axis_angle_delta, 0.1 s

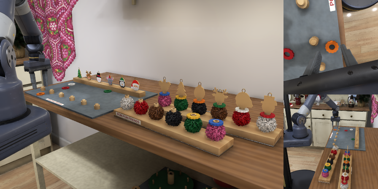R 455 266 55, -1 0 -100, -99 17 1, 49. Base. Camera -386 -686 348, 86 42 -29, 43 -90 -3

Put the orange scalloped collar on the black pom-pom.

position: -0.1 0.2 -0.5; rotation: -0.03 0.02 1.00 2.0
base: 0.0 0.0 0.0
